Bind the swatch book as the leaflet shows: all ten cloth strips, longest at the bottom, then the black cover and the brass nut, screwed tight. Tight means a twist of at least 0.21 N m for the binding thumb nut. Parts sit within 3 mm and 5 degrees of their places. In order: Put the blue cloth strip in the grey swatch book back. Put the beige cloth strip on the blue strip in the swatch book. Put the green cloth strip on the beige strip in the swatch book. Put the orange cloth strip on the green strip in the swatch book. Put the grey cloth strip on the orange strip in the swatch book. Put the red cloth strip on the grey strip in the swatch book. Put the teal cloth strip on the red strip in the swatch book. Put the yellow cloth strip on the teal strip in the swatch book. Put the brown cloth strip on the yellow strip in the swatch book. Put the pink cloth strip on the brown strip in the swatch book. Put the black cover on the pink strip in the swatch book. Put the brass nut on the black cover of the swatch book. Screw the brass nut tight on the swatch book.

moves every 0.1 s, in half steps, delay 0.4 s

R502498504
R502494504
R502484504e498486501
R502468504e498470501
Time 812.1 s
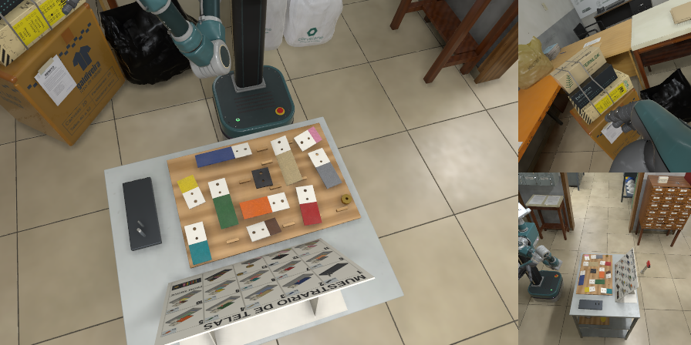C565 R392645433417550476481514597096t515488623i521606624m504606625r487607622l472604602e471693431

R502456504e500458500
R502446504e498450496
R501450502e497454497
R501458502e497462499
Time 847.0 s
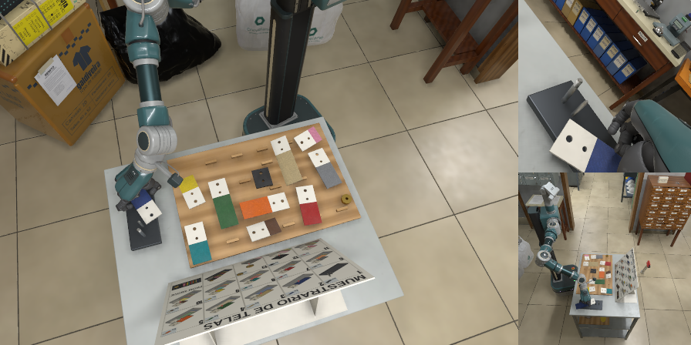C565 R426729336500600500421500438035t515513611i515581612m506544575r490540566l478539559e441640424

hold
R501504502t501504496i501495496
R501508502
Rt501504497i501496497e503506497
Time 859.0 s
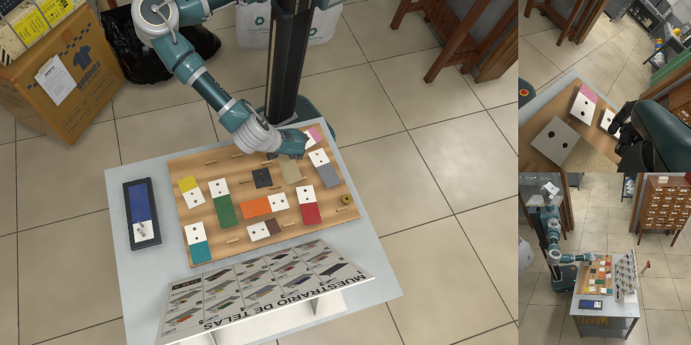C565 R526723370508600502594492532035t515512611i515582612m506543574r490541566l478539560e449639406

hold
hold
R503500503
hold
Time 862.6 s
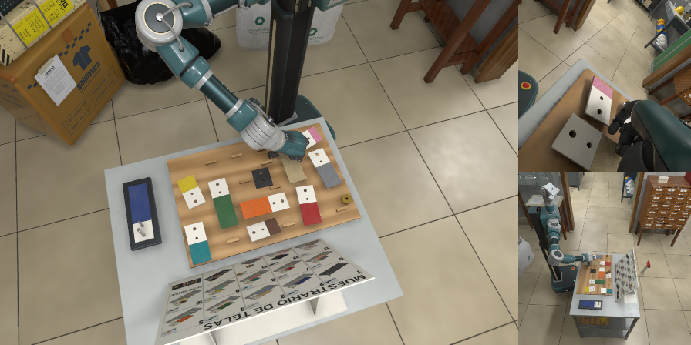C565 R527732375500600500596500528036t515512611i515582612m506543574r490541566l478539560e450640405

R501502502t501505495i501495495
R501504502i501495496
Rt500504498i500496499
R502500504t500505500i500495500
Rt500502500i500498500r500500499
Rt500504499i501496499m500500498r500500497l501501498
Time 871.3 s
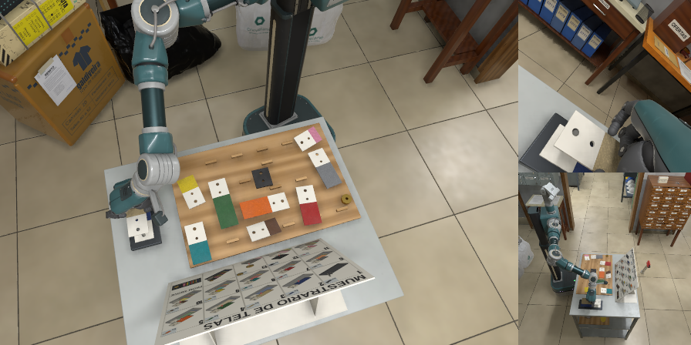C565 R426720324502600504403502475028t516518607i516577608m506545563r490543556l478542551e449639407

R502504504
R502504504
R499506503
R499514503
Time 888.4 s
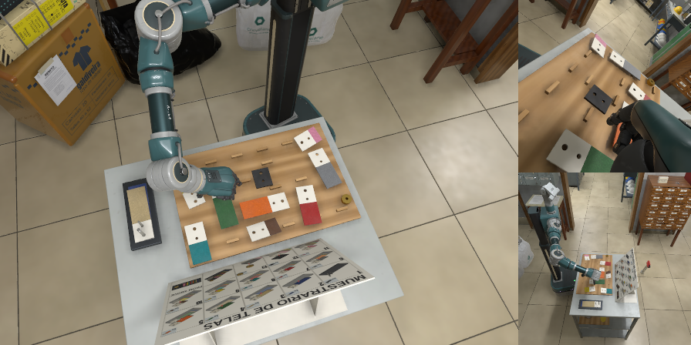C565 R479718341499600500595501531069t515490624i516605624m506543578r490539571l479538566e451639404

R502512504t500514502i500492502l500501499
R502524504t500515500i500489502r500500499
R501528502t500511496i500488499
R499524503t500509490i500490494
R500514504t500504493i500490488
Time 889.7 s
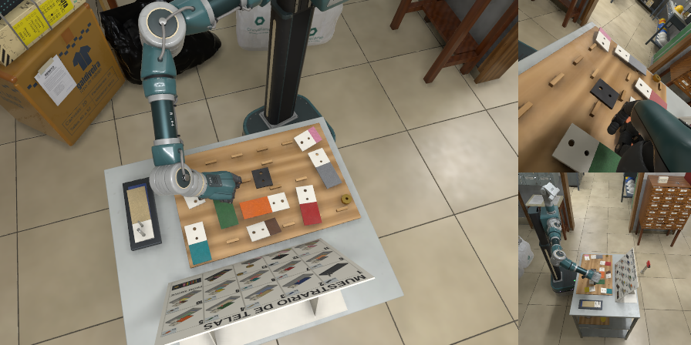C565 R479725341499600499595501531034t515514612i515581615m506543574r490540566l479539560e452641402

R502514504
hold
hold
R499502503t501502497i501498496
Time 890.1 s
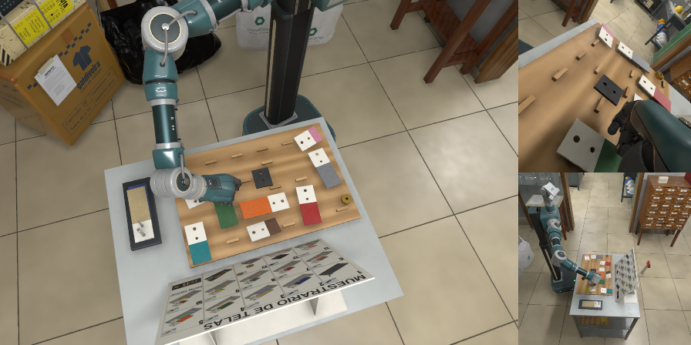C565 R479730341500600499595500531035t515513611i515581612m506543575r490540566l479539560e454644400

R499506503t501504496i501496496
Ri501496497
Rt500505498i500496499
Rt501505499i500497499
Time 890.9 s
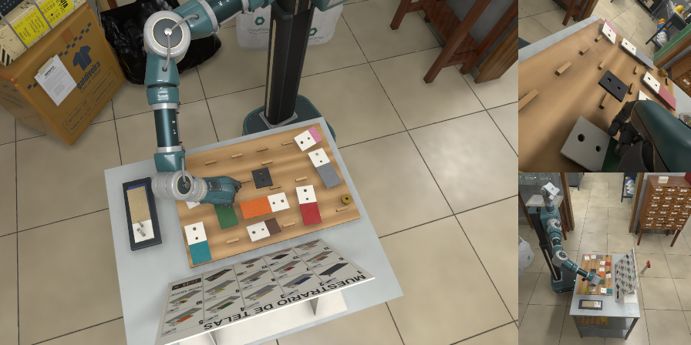C565 R478733341500600499595501531028t516517607i516577608m506543575r490540566l479539560e454644400

R501470502t500506499i501493499m500500497r500500497
R501470502m500500497r500500497l501501498
R502472504m500500497r500500497l500500498
R502482504
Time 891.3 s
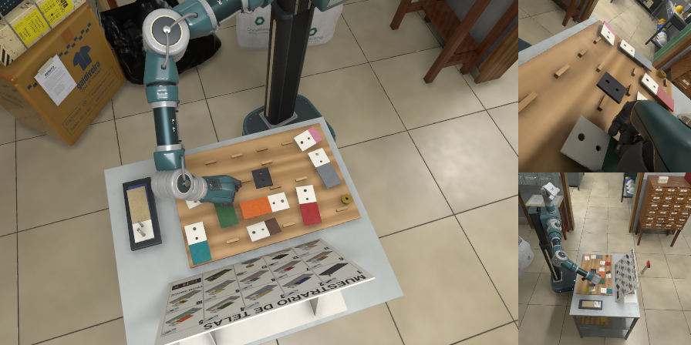C565 R479730341500600499595501531028t516517607i516577607m506544572r490540563l479539557e453643401

Ri501493498m500500497r500500497l500500498
R501498502
Rm500500497r500501498l500501498
R501494502t500507498i501492497m500500497l500501498
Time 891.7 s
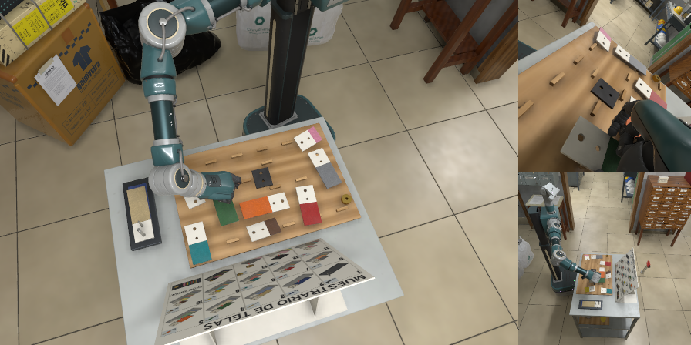C565 R479725341500600499595501531028t516517607i516576608m506544568r490540560l479539555e452641402

R502470504498496501500t500510497i501489496m500501498
R500444504496488502500t500511497i502489496r499501499l500501499
R495436502491472504500i502488496m500501499
R487446499486456508500r500501499
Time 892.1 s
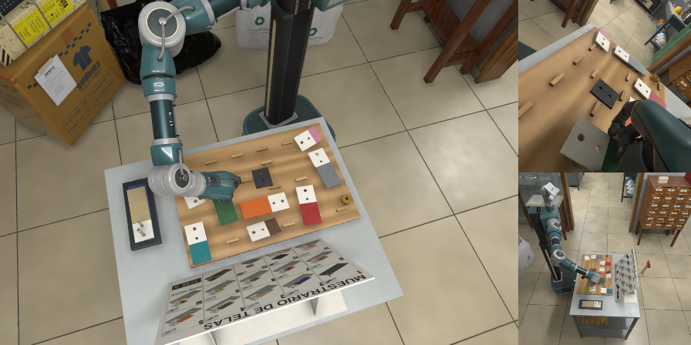C565 R479724341500600499595501531028t516517607i516576608m506544564r491541558l479540552e452641402

R480460494486448513500
R473470493487446515500
R471478493487446515500r499501499
R471482493488446517500
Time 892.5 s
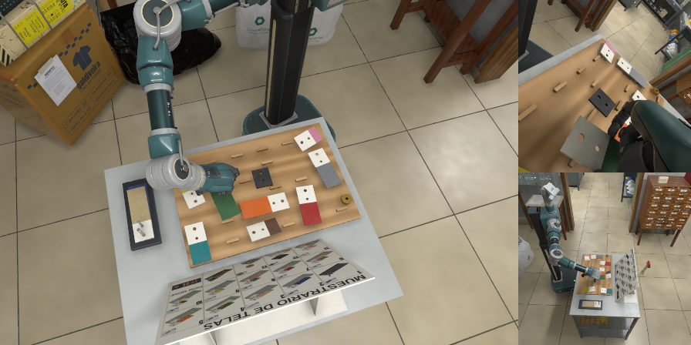C565 R477713340497600492587507549028t516518607i516577608m506545563r490542557l478541551e450638404

R470484492489448520500
R470486492491448524500
R468488492494448525500
R467488491495448524500
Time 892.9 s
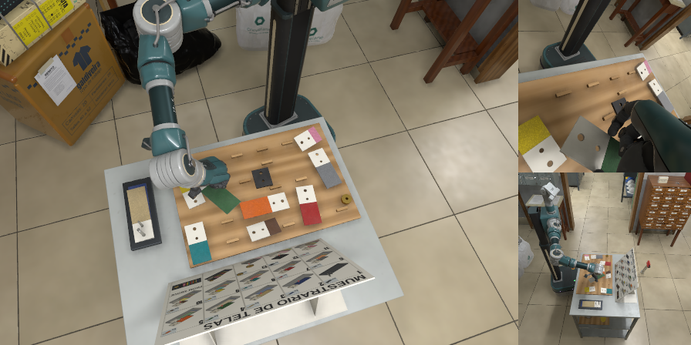C565 R470708338491597479558522578028t516518607i516577608m506545563r490542556l478541551e451638403

R467490491497450523500
R467492491500450524500
R467494491504450524500
R467496491509448525500
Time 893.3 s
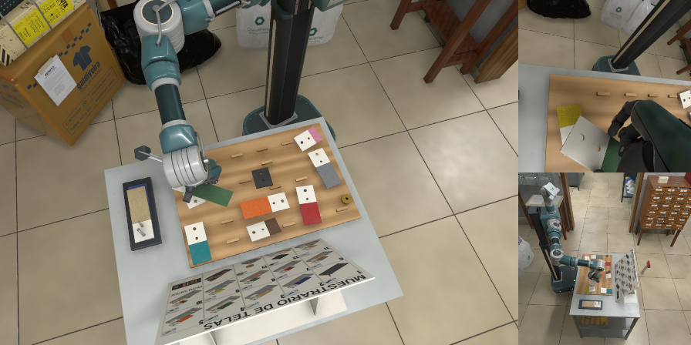C565 R462705335484593468514534593028t516518607i516577608m506545563r490542556l478541551e452639403

R466498489511448524500
R466500489514450520500
R467500491517450519500
R466502489518448516500
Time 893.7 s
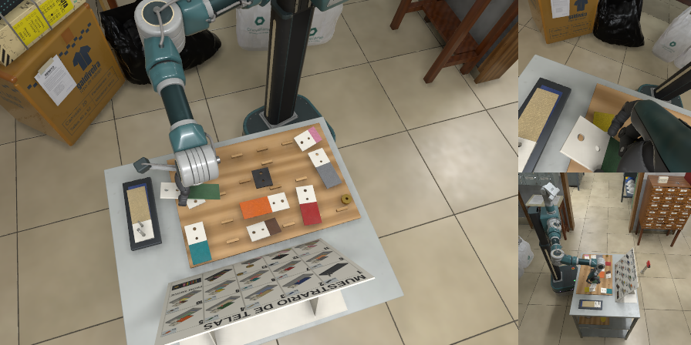C565 R455704332481592465476530592028t516518607i516577608m506545563r490542556l478541551e452639402

R466504489519448513500
R465506490520450511500
R466508489521450508500
R466508487522448505500
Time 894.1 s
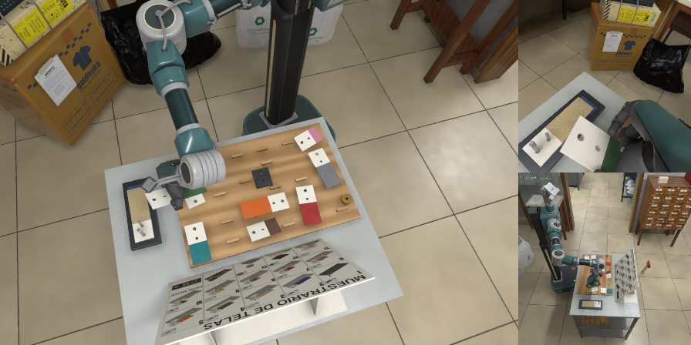C565 R448705329482593469439514578028t516518607i516577608m506545563r490542556l478541551e452640401

R466510487523448503500
R466510489522448501500
R466512489522446499500
R465514490521446497500
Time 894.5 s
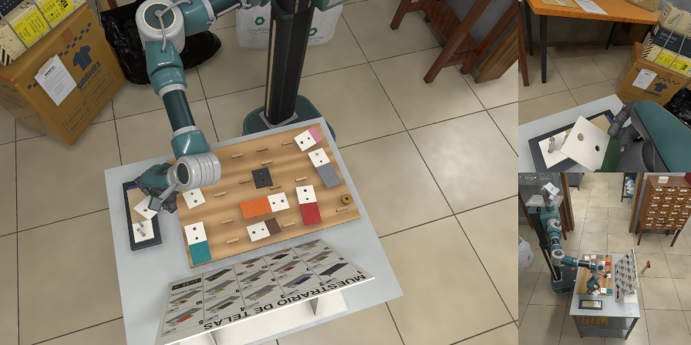C565 R440707326487597478413499549028t516518607i516577608m506545563r490542556l478541551e452639402

R466518489518448496500
R469520490515450495500
R477524493509456496500
R486524498505466496500
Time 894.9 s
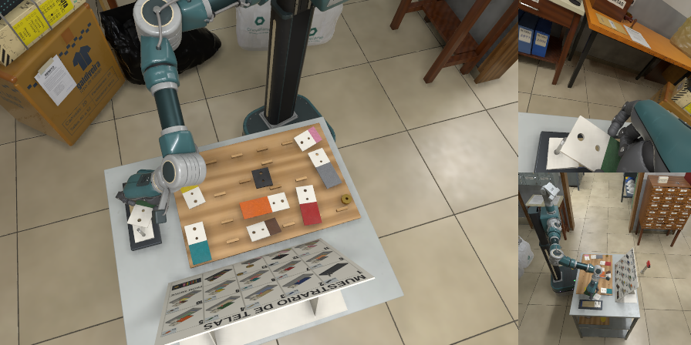C565 R432710324494599490401495510028t516518607i516577608m506545563r489542556l478541551e450638405

R494514501502482499500
hold
R502500504
hold
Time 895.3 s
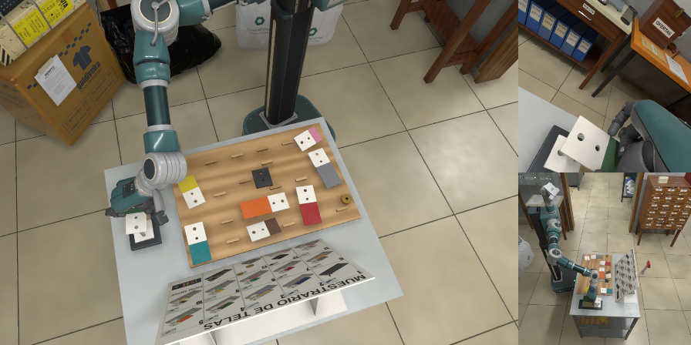C565 R427716322499600497403498477028t516518607i516577608m506545563r489542556l478541551e449636407

hold
hold
hold
R502498504
hold
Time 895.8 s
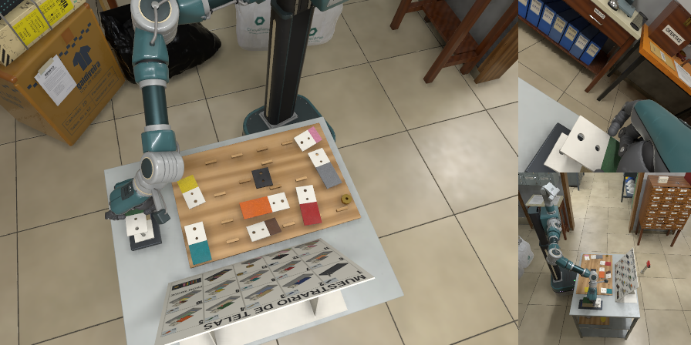C565 R427716322498600497403498475028t516518607i516577608m506545563r489542556l478541551e449636407

hold
R502502504503500497500
R502504504506500493500
hold
R501498502502500499500
Rt499511496r500501500
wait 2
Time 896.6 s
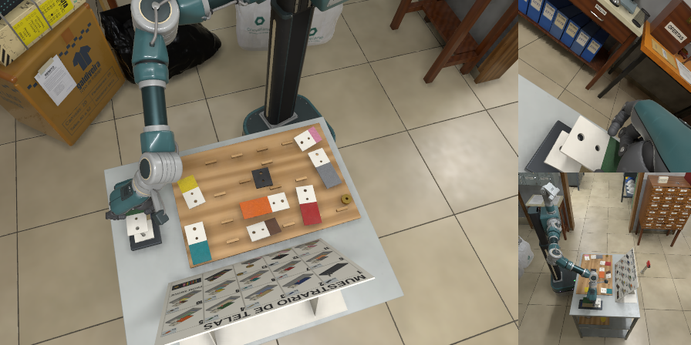C565 R427717322501600500403501475028t516518607i516577608m506545563r489542556l478541551e449636406

R500500504
R500502504
R500504504
R501504502
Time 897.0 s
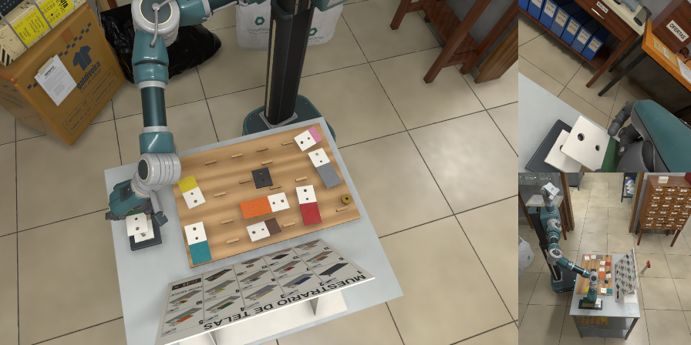C565 R427717322501600500403501475028t516518607i516577608m506545563r490543556l478541551e449637406

R501506502
R502506504
hold
hold
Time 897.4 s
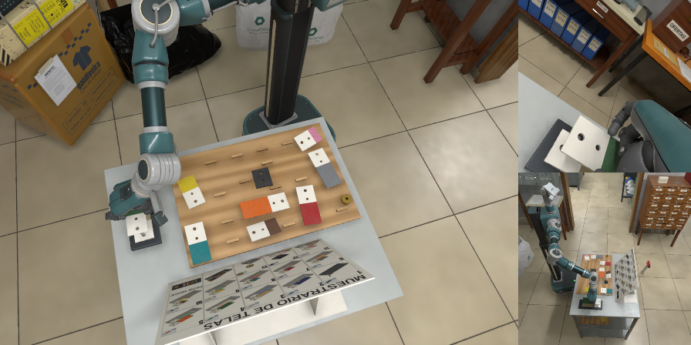C565 R427718322501600500403501475028t516518607i516577608m506545563r490543556l478541551e449637406

hold
R501490502
R501482502
R502484504
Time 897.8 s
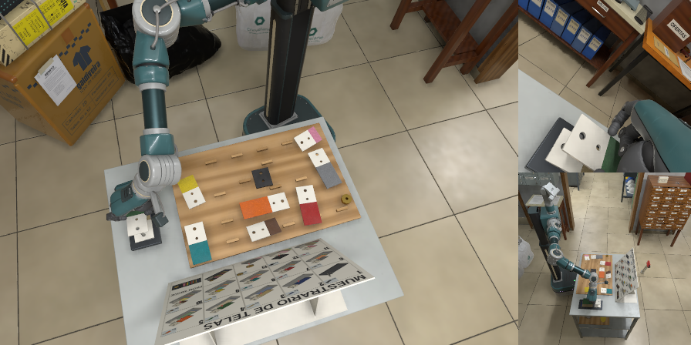C565 R427719322501600500403501475028t516518607i516577608m506545563r490543556l478541551e450637406

hold
hold
hold
R501498502504500500500
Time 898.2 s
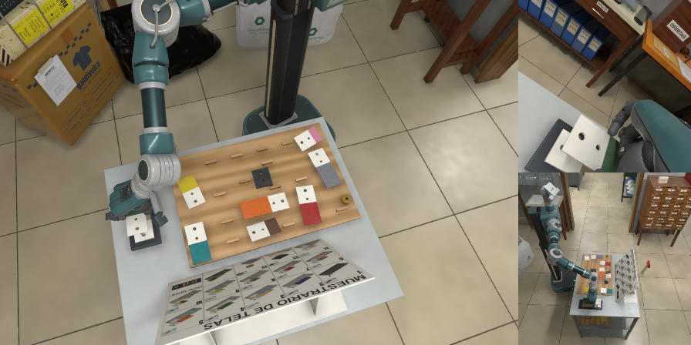C565 R427717322501600500403501475028t516518607i516577608m506545563r490543556l478541551e449636406

R503500501507500501500
R504500500508500503500
hold
R501498502503500501500
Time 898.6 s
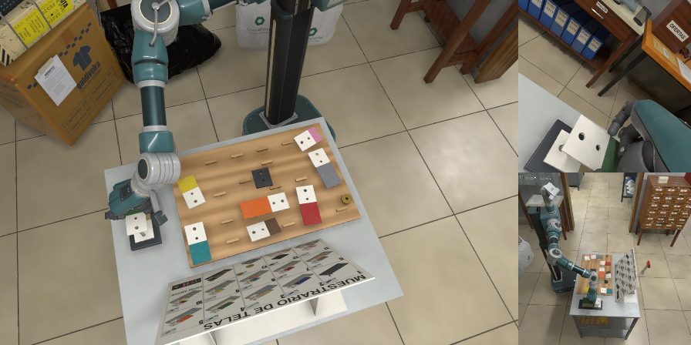C565 R427717322501600502403502475028t516518607i516577608m506545563r490543556l478541551e449637406

hold
hold
R502500504
R502502504
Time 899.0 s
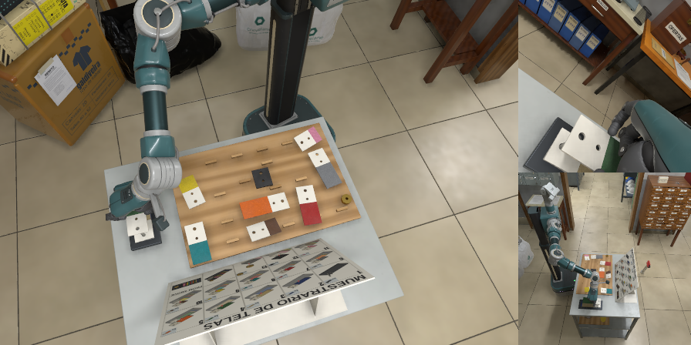C565 R427717322500600506403501475028t516518607i516577608m506545563r490543556l478541551e450638404

R502504504
R502504504
R502504504
R499504503
R499504503
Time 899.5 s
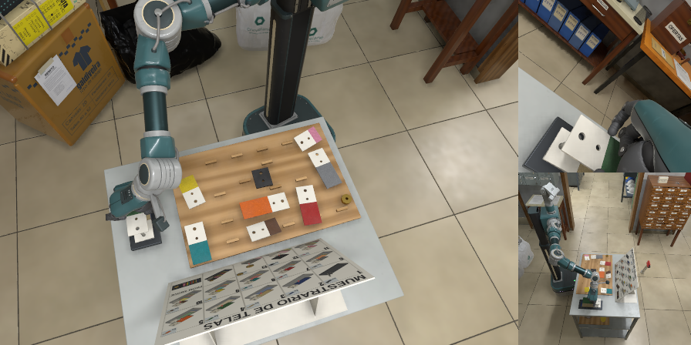C565 R427718322500600506403501475028t516518607i516577608m506545563r490543556l478541551e451639404

R502500504
hold
hold
hold
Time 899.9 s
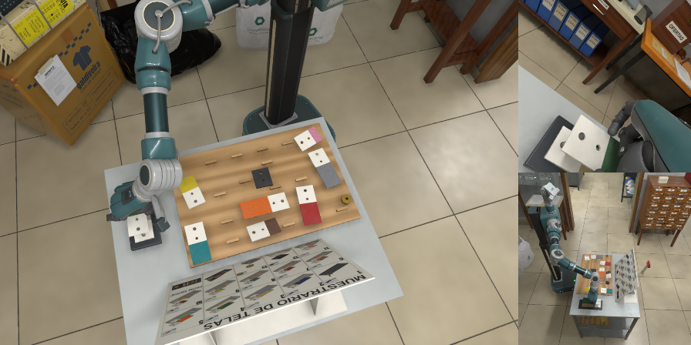C565 R427719322500600506403501475028t516518607i516577608m506545563r490543556l478541551e451639404

Rt498510496
hold
R501496502
hold
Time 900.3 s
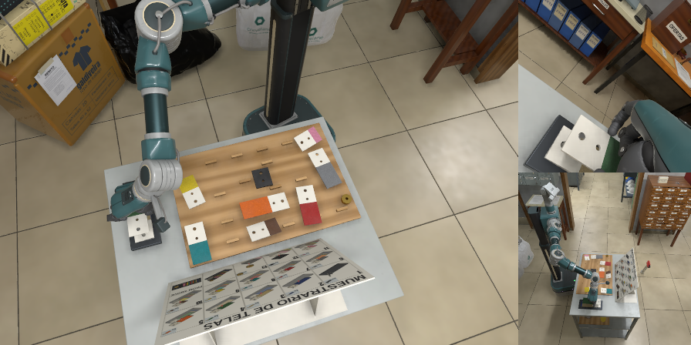C565 R427719322500600506403501475028t516518607i516577608m506545563r490543556l478541551e451639404

hold
hold
R502502504
R502508504500502500500
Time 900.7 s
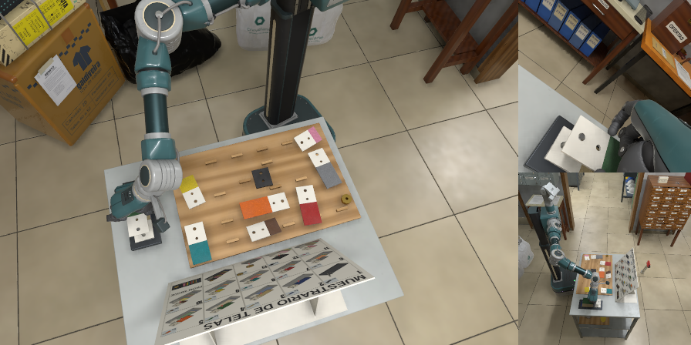C565 R427719322500600506403501475028t515519607i516577608m506545563r490543556l478541551e451639404

R502508504
R501506502
R501504502
R502504504
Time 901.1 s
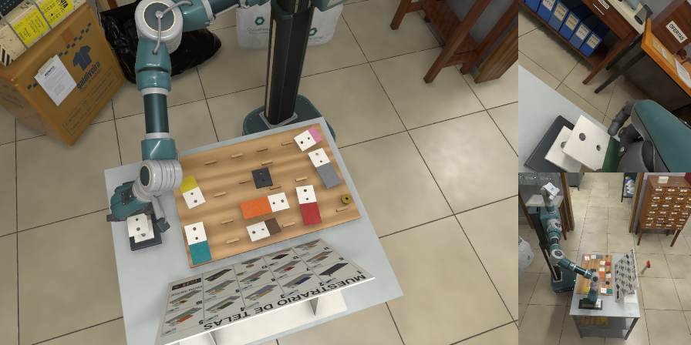C565 R427720322500600506403501476028t515519607i516577608m506545563r490543556l478541551e451639403

R502504504
R502506504
R501512502
R499520503
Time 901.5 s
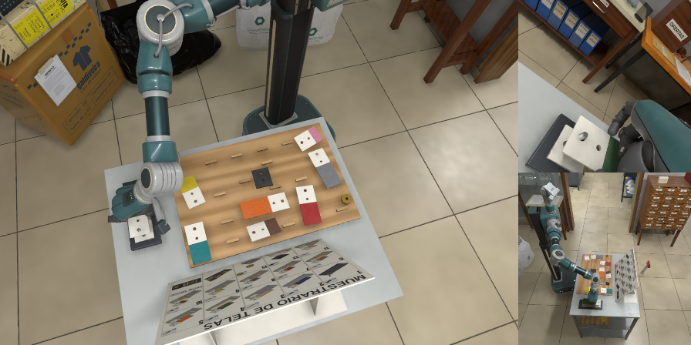C565 R427722322500600506403501476028t515519607i516577608m506545563r490543556l478541551e451640403

R500524504
R502524504
R502524504
R502522504
